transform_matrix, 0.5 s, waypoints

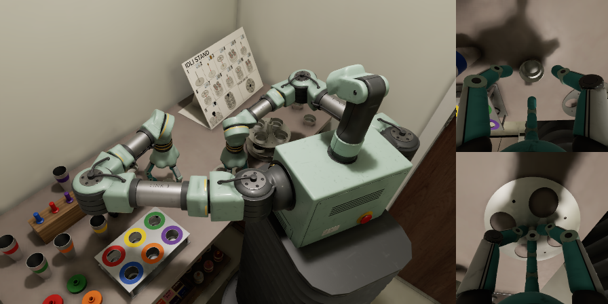R 351 118 19, 0 -1 -100, -96 -27 1, 19, tips 0 -16 146, 16 8 147, -17 9 147. L 388 350 75, 0 -1 -100, 82 -57 1, 73, tips 0 45 147, 38 -22 146, -38 -22 147. Base. Camera -360 479 969, 63 -30 -72, -39 -92 4
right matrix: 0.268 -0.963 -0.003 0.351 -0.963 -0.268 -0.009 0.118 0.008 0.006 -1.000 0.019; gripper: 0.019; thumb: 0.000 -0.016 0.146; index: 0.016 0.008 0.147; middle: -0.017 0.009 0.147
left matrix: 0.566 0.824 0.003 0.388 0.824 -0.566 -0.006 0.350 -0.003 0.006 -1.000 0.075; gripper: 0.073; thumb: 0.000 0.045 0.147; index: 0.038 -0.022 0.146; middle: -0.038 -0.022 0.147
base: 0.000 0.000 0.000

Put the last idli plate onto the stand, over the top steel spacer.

right matrix: 0.277 -0.961 0.001 0.352 -0.961 -0.277 -0.003 0.111 0.003 0.000 -1.000 0.062; gripper: 0.003; thumb: 0.000 -0.006 0.142; index: 0.004 0.002 0.140; middle: -0.004 0.002 0.141
left gripper: 0.074; thumb: 0.000 0.044 0.147; index: 0.039 -0.023 0.146; middle: -0.039 -0.023 0.147
